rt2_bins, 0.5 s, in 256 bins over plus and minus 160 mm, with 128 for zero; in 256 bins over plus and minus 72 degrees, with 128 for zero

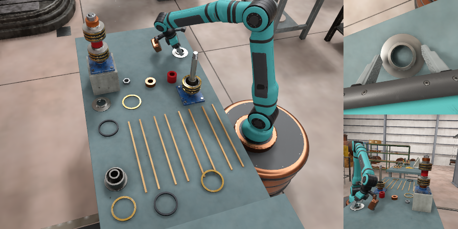R 391 -524 31, -48 6 -87, 13 99 0, 80. Camera 890 746 1111, -22 -58 -79, -95 30 4

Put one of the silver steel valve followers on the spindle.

0 128 128 126 128 128 128 70
